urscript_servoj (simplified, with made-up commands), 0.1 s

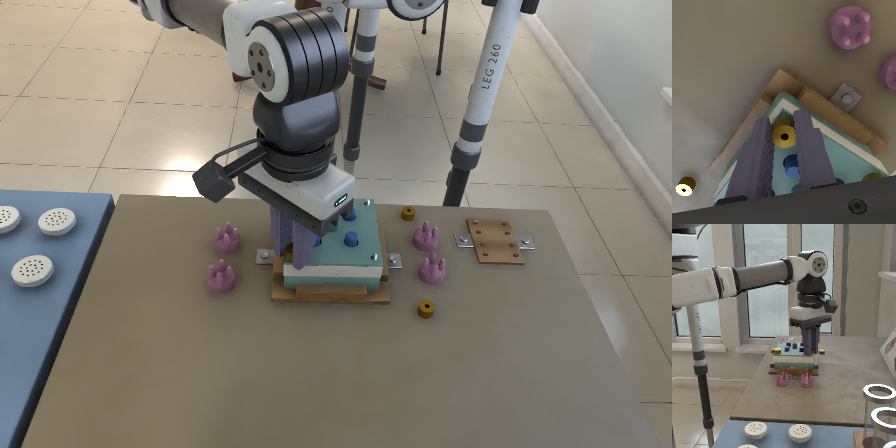R joints 54 93 -81 110 -83 97 -103, 706 11 66, 0 1 -100, -34 -94 -1, 17. Torso joints 513. Base. Camera 1074 155 489, -70 -19 -69, -33 94 8
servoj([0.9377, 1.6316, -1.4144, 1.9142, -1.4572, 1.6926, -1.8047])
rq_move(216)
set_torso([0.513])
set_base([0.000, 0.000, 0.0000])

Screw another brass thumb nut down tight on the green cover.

servoj([0.9379, 1.6364, -1.4233, 1.9139, -1.4492, 1.6813, -1.2651])
rq_move(229)
set_torso([0.515])
set_base([0.000, 0.000, 0.0002])
